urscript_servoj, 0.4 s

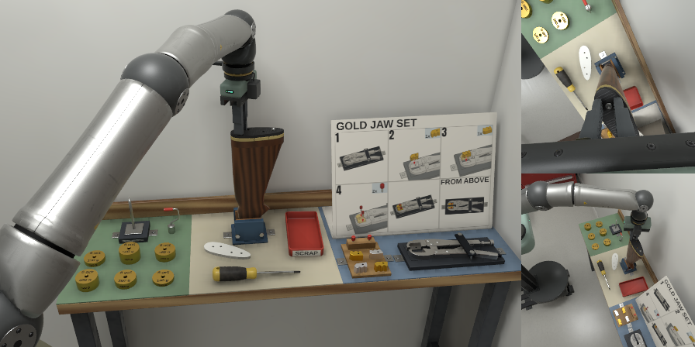R joints 40 55 27 46 -22 83 93, 636 -340 309, 0 0 -100, 92 -40 0, 15. Torso joints 576. Camera -435 -286 821, 86 -8 -51, -10 -100 -1
servoj([0.6964, 0.9516, 0.4702, 0.8015, -0.3848, 1.4560, 1.6196])
rq_move(221)
set_torso([0.576])

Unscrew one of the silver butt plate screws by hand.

servoj([0.6323, 0.9276, 0.2948, 0.8079, -0.2432, 1.4315, 2.5045])
